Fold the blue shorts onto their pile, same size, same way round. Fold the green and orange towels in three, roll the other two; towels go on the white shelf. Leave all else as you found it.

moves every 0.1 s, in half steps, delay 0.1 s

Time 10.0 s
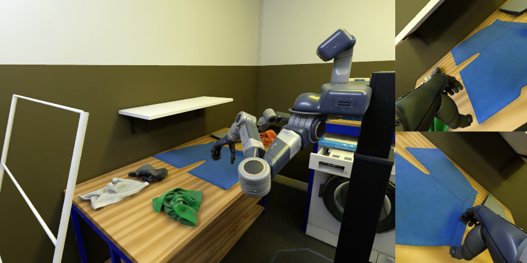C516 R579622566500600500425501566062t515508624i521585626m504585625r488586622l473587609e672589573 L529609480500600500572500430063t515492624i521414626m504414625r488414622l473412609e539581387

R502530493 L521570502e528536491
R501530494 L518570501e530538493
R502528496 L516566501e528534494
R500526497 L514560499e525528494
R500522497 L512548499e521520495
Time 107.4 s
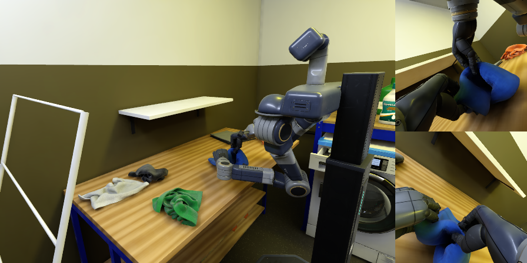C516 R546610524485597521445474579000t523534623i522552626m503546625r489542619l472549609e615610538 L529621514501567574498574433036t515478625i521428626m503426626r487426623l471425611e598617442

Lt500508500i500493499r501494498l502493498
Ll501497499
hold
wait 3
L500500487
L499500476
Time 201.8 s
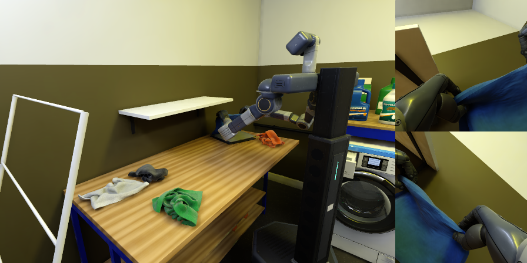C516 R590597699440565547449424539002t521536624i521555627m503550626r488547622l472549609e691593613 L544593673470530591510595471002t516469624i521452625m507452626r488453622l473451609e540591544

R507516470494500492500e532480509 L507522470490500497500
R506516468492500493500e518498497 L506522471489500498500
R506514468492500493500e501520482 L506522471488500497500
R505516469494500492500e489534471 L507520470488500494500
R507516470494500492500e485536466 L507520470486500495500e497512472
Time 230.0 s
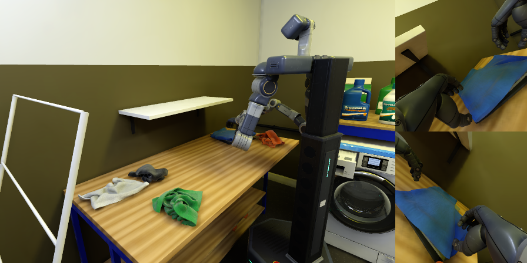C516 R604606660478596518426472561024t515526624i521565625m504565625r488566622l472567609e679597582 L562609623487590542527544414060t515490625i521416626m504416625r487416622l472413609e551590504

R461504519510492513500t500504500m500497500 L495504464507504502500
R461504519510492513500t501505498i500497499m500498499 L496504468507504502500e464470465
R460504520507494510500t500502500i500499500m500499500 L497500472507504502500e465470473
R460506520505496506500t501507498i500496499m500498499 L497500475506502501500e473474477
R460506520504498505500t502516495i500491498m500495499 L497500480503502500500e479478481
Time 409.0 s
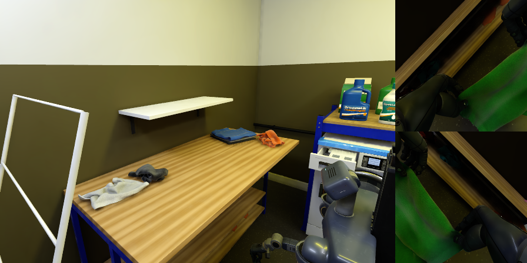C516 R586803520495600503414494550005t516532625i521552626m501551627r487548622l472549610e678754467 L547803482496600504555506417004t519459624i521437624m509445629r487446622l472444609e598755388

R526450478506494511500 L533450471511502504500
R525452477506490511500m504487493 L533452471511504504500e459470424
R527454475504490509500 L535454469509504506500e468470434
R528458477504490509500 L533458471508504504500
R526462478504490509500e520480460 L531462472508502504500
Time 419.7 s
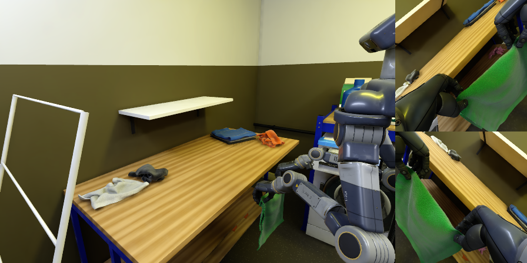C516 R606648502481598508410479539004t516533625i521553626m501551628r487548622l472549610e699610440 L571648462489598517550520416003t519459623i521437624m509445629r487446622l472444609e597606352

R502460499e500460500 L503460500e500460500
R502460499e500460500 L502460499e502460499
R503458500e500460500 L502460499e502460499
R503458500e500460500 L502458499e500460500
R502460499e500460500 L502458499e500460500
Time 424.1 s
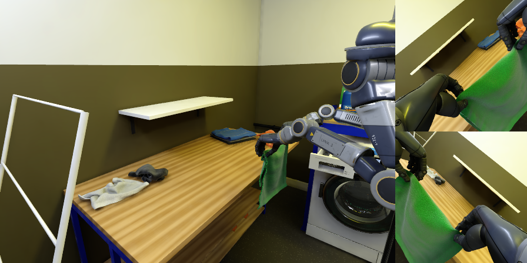C516 R605589503468594514414465537004t516533625i521553626m501551628r487548622l472549610e700571439 L570589462482594530548535420003t519459623i521437624m509445629r487446622l472444609e614570353

R497444502506498511500 L497444502511500504500
R494444505504500512500 L495444504509500506500
R492444506503500510500 L494444505509500506500
R492442509504500509500t503534485 L492442509509500506500
R487440512504500509500 L487440512509500506500e492518533
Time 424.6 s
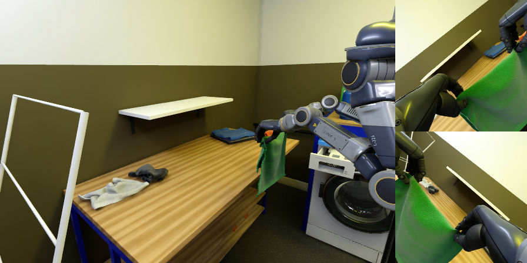C516 R603573504459590517417456535004t516533625i521553626m501551628r487548622l472549610e698573443 L567573464477590538546544423003t519458623i522436624m509445629r487446622l472444609e614572357

R485440516503500510500 L484440515509500506500
R481444519503500510500 L480444517509500506500
R480448520506500511500 L480448520509500506500
R478454521506500511500 L478454521509500506500
R477462522504500509500 L475462521508500507500
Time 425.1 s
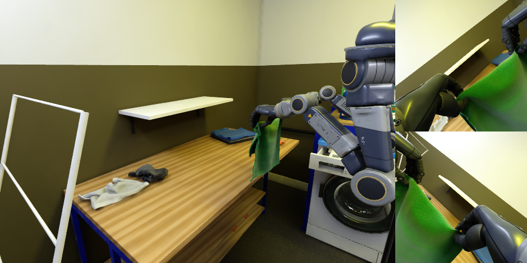C516 R597558510451585521422447533004t516533625i521553626m501552628r487548622l472549610e690579458 L561558469473585546544553427003t519458623i522436624m509444629r487446622l472444609e614579374

R475470523503500508500 L474470522506500505500
R472478526 L471478524
R469482528 L469484528
R465484531 L465486531
R462486533 L462486533
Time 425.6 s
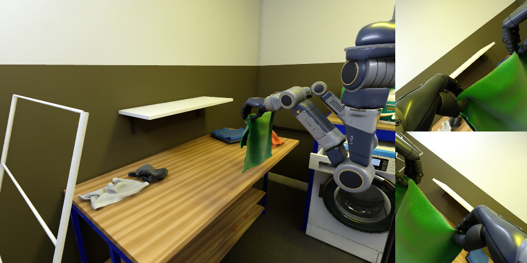C516 R588552518449583522423444532004t516534625i521553626m501552628r487548622l472549610e681581474 L552552477472583548543555429003t519458623i522436624m509444629r487446622l472444609e615580397

R459486535 L459486535
R458488534e472490563 L457488537
R458492534 L458492534
R462494533501502502500 L463494530
R471494524 L471496524
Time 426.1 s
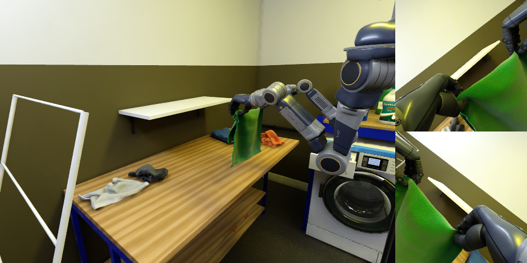C516 R576550528449583522424444533004t516534625i521553626m501552628r487548622l472549610e673578490 L541550487472583548542555428003t519458623i522436624m509444629r487446622l472444609e612576417

R482496516 L479498515e496490528
R492498506 L492498506
hold
hold
hold
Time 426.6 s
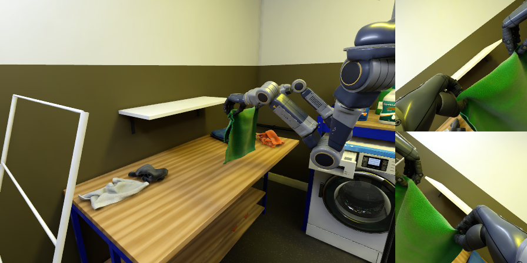C516 R573550530449583522424444533004t516534625i521553626m501552628r487548622l472549610e671577493 L538550490471583548542556429003t519458623i522436624m509444629r487446622l472444609e611575421

hold
hold
hold
R502498496
hold
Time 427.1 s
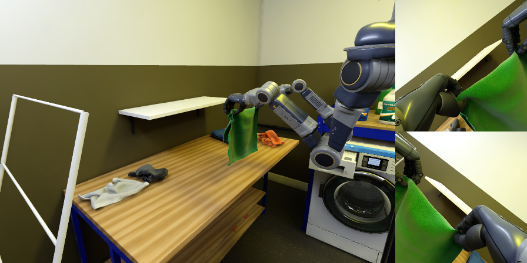C516 R573550530449583522424444533004t516534625i521553626m501552628r487548622l472549610e671577493 L538550490471583548542556429003t519458623i522436624m509444629r487446622l472444609e611575421

hold
hold
hold
hold
hold
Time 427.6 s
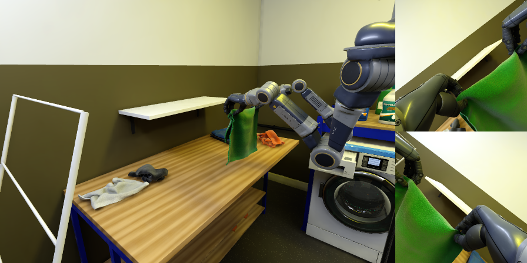C516 R573550530449583522424444533004t516534625i521553626m501552628r487548622l472549610e671577493 L538550490471583548542556429003t519458623i522436624m509444629r487446622l472444609e611575421

hold
hold
hold
hold
hold
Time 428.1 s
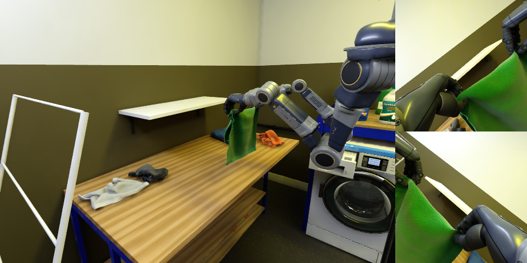C516 R573550530449583522424444533004t516534625i521553626m501552628r487548622l472549610e671577493 L538550490471583548542556429003t519458623i522436624m509444629r487446622l472444609e611575421

hold
hold
hold
hold
hold
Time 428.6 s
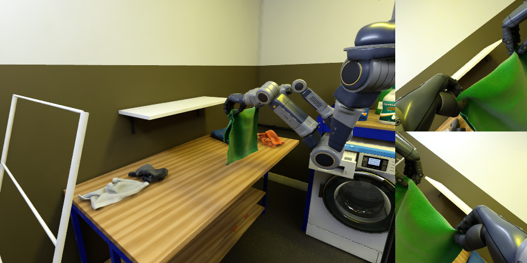C516 R573550530449583522424444533004t516534625i521553626m501552628r487548622l472549610e671577493 L538550490471583548542556429003t519458623i522436624m509444629r487446622l472444609e611575421

hold
hold
hold
hold
hold
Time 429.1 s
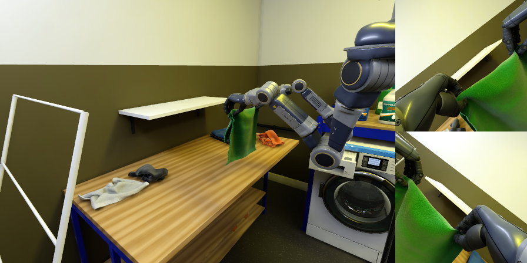C516 R573550530449583522424444533004t516534625i521553626m501552628r487548622l472549610e671577493 L538550490471583548542556429003t519458623i522436624m509444629r487446622l472444609e611575421

hold
hold
hold
hold
hold
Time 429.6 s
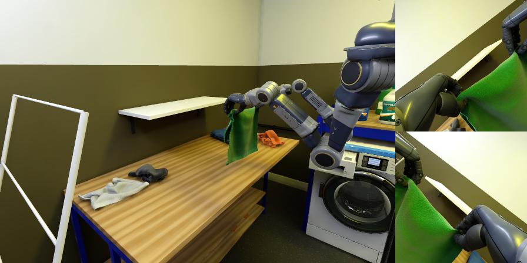C516 R573550530449583522424444533004t516534625i521553626m501552628r487548622l472549610e671577493 L538550490471583548542556429003t519458623i522436624m509444629r487446622l472444609e611575421

hold
hold
hold
hold
hold
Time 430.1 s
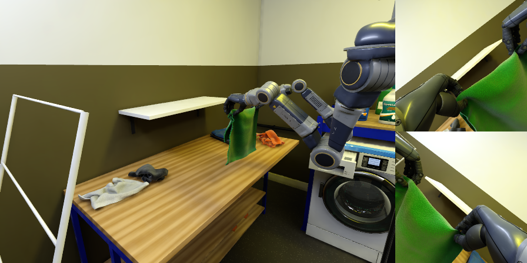C516 R573550530449583522424444533004t516534625i521553626m501552628r487548622l472549610e671577493 L538550490471583548542556429003t519458623i522436624m509444629r487446622l472444609e611575421

hold
hold
hold
hold
hold
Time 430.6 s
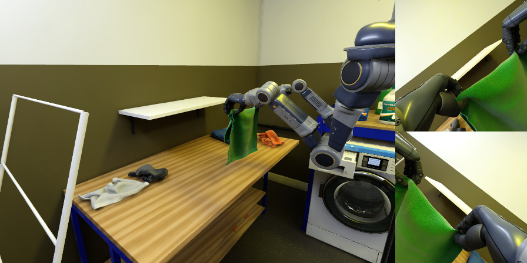C516 R573550530449583522424444533004t516534625i521553626m501552628r487548622l472549610e671577493 L538550490471583548542556429003t519458623i522436624m509444629r487446622l472444609e611575421

hold
hold
hold
hold
hold
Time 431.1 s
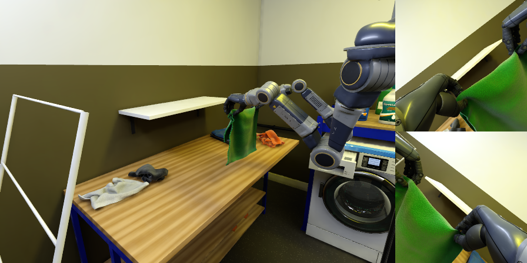C516 R573550530449583522424444533004t516534625i521553626m501552628r487548622l472549610e671577493 L538550490471583548542556429003t519458623i522436624m509444629r487446622l472444609e611575421

hold
hold
hold
hold
hold
B505500500
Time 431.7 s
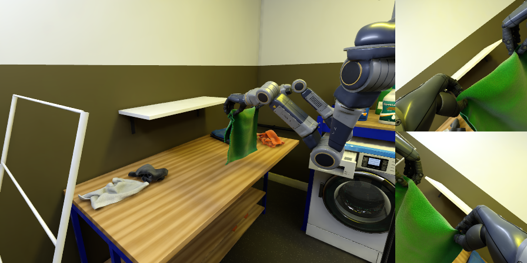C516 R573550530449583522424444533004t516534625i521553626m501552628r487548622l472549610e671577493 L538550490471583548542556429003t519458623i522436624m509444629r487446622l472444609e611575421

B513500500
B522500500
B530500500
B539500500
B545500500
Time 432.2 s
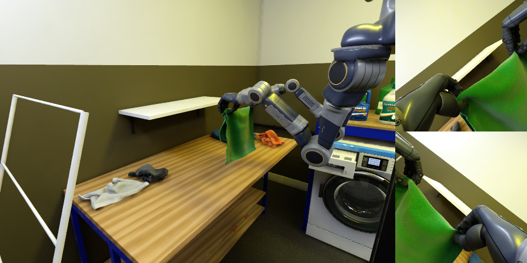C516 R563550539448583522424444533004t516534625i521553626m501552628r487548622l472549610e661577502 L528550498471583548542556429003t519458623i522436624m509444629r487446622l472444609e601575430

B549500500
B552500500
B553500499
B552500499
R503498498 B550500500
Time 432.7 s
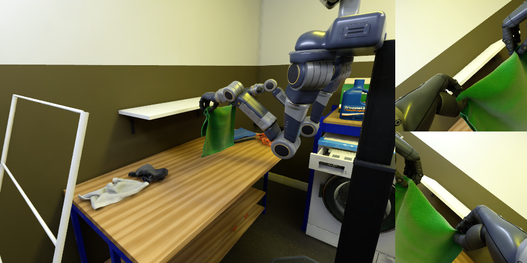C516 R542550558449583522424444533004t516534625i521553626m501552628r487548622l472549610e640577520 L506550518471583548542556428003t519458623i522436624m509444629r487446622l472444609e580575448

B546500500
B541499500
B534499500
B526500500
B516501500
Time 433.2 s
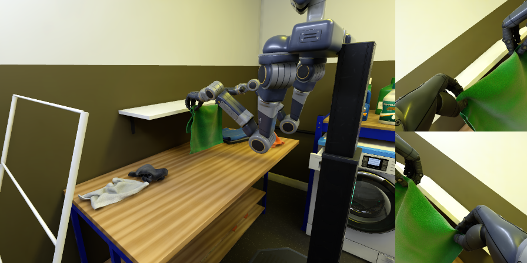C516 R526550573449583522424444533004t516534625i521553626m501552628r487548622l472549610e624577534 L490550532472583548542555428003t519458623i522436624m509444629r487446622l472444609e564575462

B507500500
hold
hold
hold
hold
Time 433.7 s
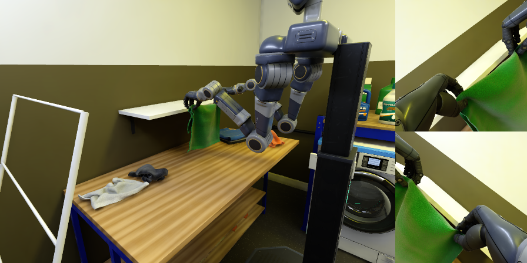C516 R525549573448583522424444533004t516534625i521553626m501552628r487548622l472549610e623577535 L490549532471583548542556429003t519458623i522436624m509444629r487446622l472444609e563575463

hold
hold
hold
hold
hold
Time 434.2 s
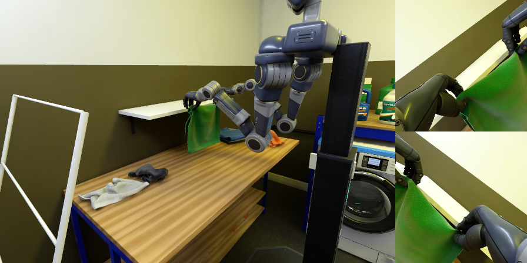C516 R525550573449583522424444533004t516534625i521553626m501552628r487548622l472549610e623577535 L489550533471583548542556429003t519458623i522436624m509444629r487446622l472444609e563575463

hold
hold
hold
hold
hold
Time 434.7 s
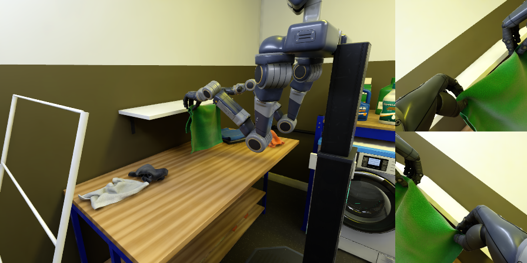C516 R525550573449583522424444533004t516534625i521553626m501552628r487548622l472549610e623577536 L489550533471583548542556428003t519458623i522436624m509444629r487446622l472444609e563575464

hold
hold
hold
hold
hold
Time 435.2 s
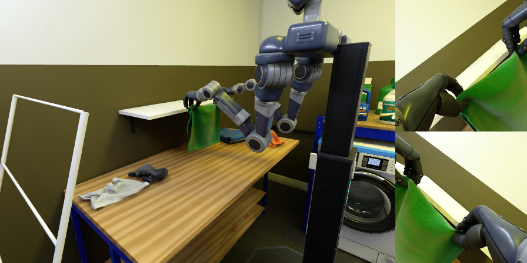C516 R525550573449583522424444533004t516534625i521553626m501552628r487548622l472549610e623577536 L489550533471583548542556429003t519458623i522436624m509444629r487446622l472444609e563575463

hold
hold
hold
hold
hold
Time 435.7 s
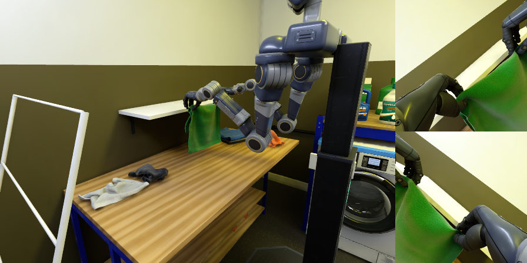C516 R525550573449583522424444533004t516534625i521553626m501552628r487548622l472549610e623577536 L489550533471583548542556429003t519458623i522436624m509444629r487446622l472444609e563575463

hold
hold
hold
hold
hold
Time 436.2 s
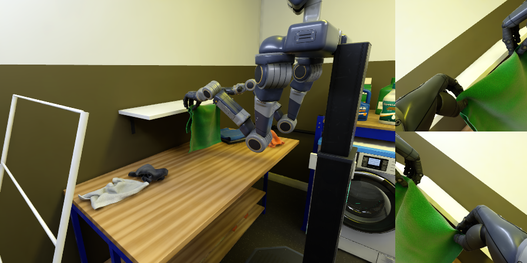C516 R525550573449583522424444533004t516534625i521553626m501552628r487548622l472549610e623577536 L489550533471583548542556429003t519458623i522436624m509444629r487446622l472444609e563575463

hold
hold
hold
hold
hold
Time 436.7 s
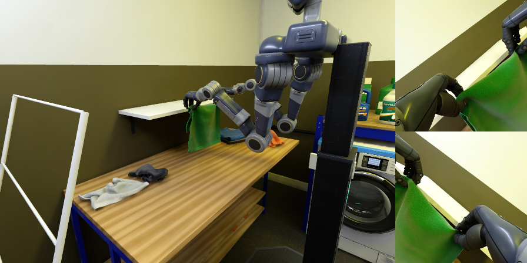C516 R525550573449583522424444533004t516534625i521553626m501552628r487548622l472549610e623577536 L489550533471583548542556429003t519458623i522436624m509444629r487446622l472444609e563575463

hold
hold
hold
hold
hold
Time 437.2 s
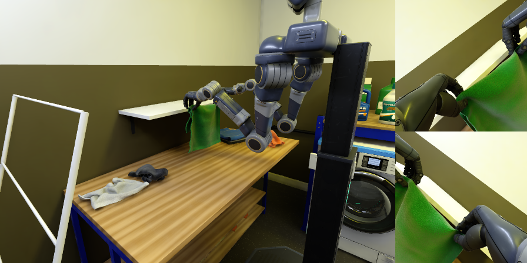C516 R525550573449583522424444533004t516534625i521553626m501552628r487548622l472549610e623577536 L489550533471583548542556429003t519458623i522436624m509444629r487446622l472444609e563575463

hold
hold
hold
hold
hold
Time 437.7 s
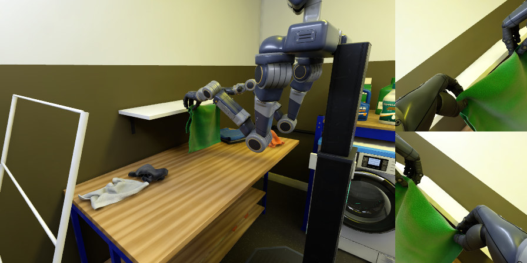C516 R525550573449583522424444533004t516534625i521553626m501552628r487548622l472549610e623577536 L489550533471583548542556429003t519458623i522436624m509444629r487446622l472444609e563575463

hold
hold
hold
hold
hold
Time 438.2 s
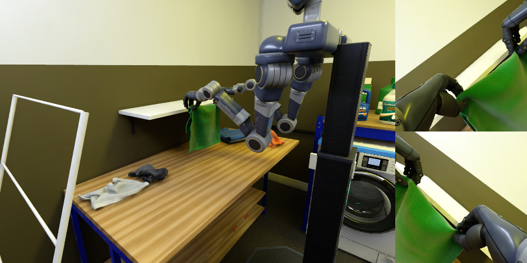C516 R525550573449583522424444533004t516534625i521553626m501552628r487548622l472549610e623577536 L489550533471583548542556429003t519458623i522436624m509444629r487446622l472444609e563575463

hold
R500506500 L499508498
R501514502 L495520496500498500500
R500524503500502500500 L490532497
R498530507 L490540500501498502500
R495536506500504500500 L488546501503496500500
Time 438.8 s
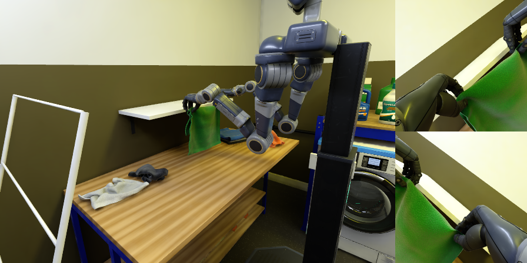C516 R524554574449583523424444533004t516534625i521553626m501552628r487548622l472549610e625578533 L488555533471583547543555429003t519458623i522436624m509444629r487446622l472444609e563577459

R496540508 L488550501
R494544509501502502500 L488552504501496502500
R491548512502502503500 L488552507
R490550513502502503500 L486552508504498502500
R490550510504502505500 L486550508
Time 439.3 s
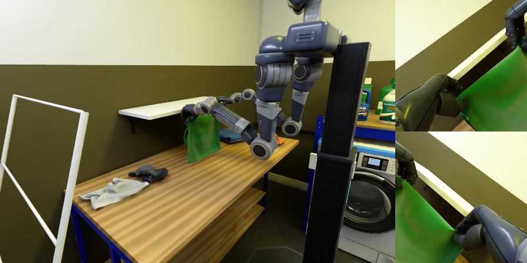C516 R522566577449582524425443535004t516534625i521553626m501552628r487548622l472549610e628579527 L484570535469582548544557431003t519458623i522436624m509444629r487446622l472444609e565579450

R497546502 L496544501504500502500
R510538493501500502500 L507536490
R526530478 L525530477
R541526467 L538526467
R544526465 L541526462
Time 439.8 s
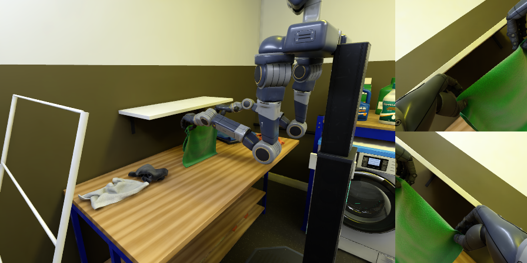C516 R524578575447581525426442534004t516534625i521553626m501552628r487548622l472549610e634581516 L486581533468581550544559432003t519458623i522436624m509444629r487446622l472444609e566581437

R539526466500500500500 L540526463
R537528470499500498500 L535528467497500500500
R534530472 L534528472
R531530475499500498500 L533528473499500498500
R531526477499500496500 L530526473498500497500e495488446
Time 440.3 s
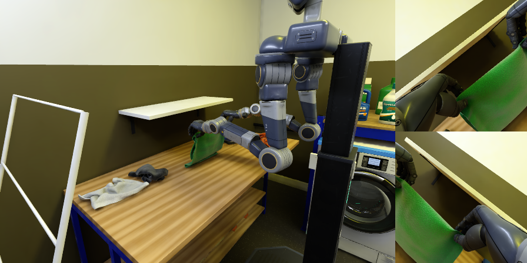C516 R534586566448582524426442535004t516534625i521553626m501552628r487548622l472549610e640579500 L496589525469582549544558431003t519458623i522436624m509444629r487446622l472444609e566579417

R526520481 L523520478
R519514486 L518514484
hold
R504502499 L502502496
hold
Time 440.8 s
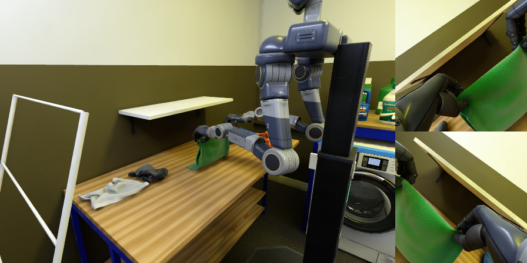C516 R539590563449583524425444535004t516533625i521553626m501552628r487548622l472549610e643577494 L500594520470582548545557431003t519458623i522436624m509444629r487446622l472444609e566577411

L502498499
hold
hold
hold
hold
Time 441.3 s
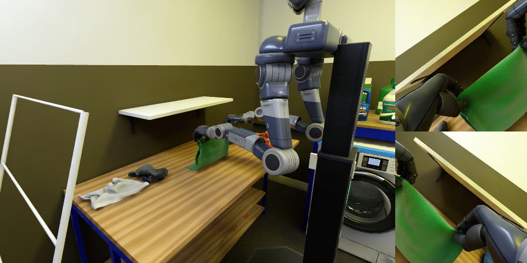C516 R539591563449583524425444535004t516533625i521553626m501552628r487548622l472549610e643577494 L501594520470583548545556431003t519458623i522436624m509444629r487446622l472444609e566577410

hold
hold
hold
hold
hold
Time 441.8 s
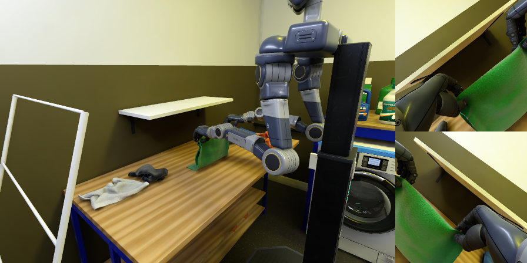C516 R539591563449583524425444535004t516533625i521553626m501552628r487548622l472549610e643577494 L501594520470583548545556431003t519458623i522436624m509444629r487446622l472444609e566577410

hold
R506504495 L505504494498498501500
R513512490499502498500 L512512489
R520520483499504498500 L518520484499496498500
R525528479 L523526478
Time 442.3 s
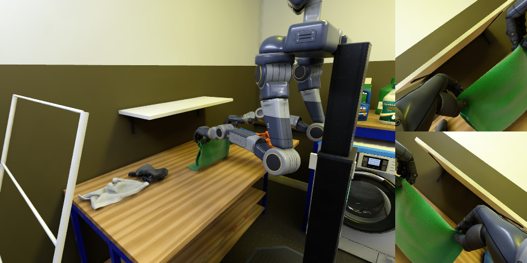C516 R540593561450583524425445536004t516533625i521553626m501552628r487548622l472549610e645576491 L502596519469583547545556431003t519458623i522436624m509444629r487446622l472444609e567576408

R529532476499504498500 L527530475499496498500
R531534475499506498500 L529532476497494500500
R529536476e523480468 L529534476497494500500
R529538476499504498500e524482475 L528534474499496498500
R529536476499504498500 L528534474498496497500
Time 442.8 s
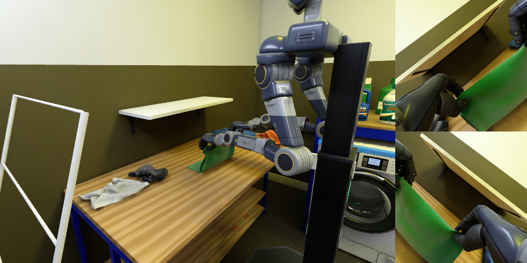C516 R548602554452584525426446539004t516533625i521553626m501552628r487548622l472549610e652571482 L509605513468584544549554432003t519458623i522436624m509444629r487446622l472444609e577573403

R531536475500504497500 L527534475498496497500
R532536476499502496500 L528534477
R531536477 L528536477497498500500
R528538477498500497500 L526536478496498498500
R529538476 L525534477496500498500
